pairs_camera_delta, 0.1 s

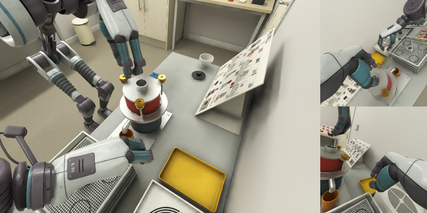R -64 123 364, 36 30 88, 89 -39 -23, 15, tips 21 40 153, 30 76 154, 6 75 154. L -96 -115 411, -1 64 77, -61 -62 50, 38, tips 22 -29 153, 34 -87 155, 9 -87 154. Base. Camera 540, 1 -63 -77

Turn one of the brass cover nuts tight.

R: position x=+0 y=+0 z=+0 grip=+1 thumb thumb_x=+0 thumb_y=+0 thumb_z=+0 index index_x=+0 index_y=+0 index_z=+0 middle middle_x=+0 middle_y=+0 middle_z=+0 | L: position x=+7 y=+9 z=-9 rotation rx=+0.3 ry=-5.5 rz=-7.8 grip=+1 thumb thumb_x=+0 thumb_y=+0 thumb_z=+0 index index_x=+0 index_y=+1 index_z=+0 middle middle_x=+0 middle_y=+0 middle_z=+0 | base forward=+0 left=+0 turn_left=+0.0
